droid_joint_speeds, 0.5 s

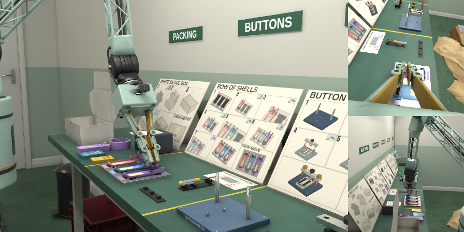R joints 45 47 126 52 -33 -9, 460 -628 861, 0 -60 -80, -100 -1 0, 6. Torso joints 160. Camera -4 -1573 1142, 49 86 -15, 87 -50 0

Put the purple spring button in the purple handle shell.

[-0.02, 0.00, 0.01, 0.01, -0.01, 0.00, 1.00, 0.000]
